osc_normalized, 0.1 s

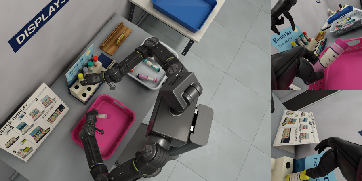R 535 -110 282, 53 -12 -84, 68 66 33, 54, tips 13 6 105, 20 72 106, 5 72 105, -8 34 55, -18 32 50. L 427 35 142, -7 -29 -96, -34 91 -25, 23, tips 13 -23 104, 20 -58 105, 5 -58 104, -8 -35 47, -18 -35 43. Base. Camera 262 392 1641, -1 -38 -93, -94 -31 14

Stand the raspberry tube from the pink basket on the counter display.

[-0.035, 0.029, 0.002, 0.049, -0.023, -0.013, -0.34, 0.000, 0.000, 0.000, 0.000, 0.000, 0.000, 0.000, 0.000, 0.000, 0.000, 0.000, 0.000, 0.000, 0.000, 0.000, 0.060, -0.012, 0.014, -0.042, 0.053, 0.093, 0.81, 0.000, 0.000, 0.000, 0.000, 0.000, 0.000, 0.000, 0.000, 0.000, 0.000, 0.000, 0.000, 0.000, 0.000, 0.000, 0.000, 0.000, 0.000]
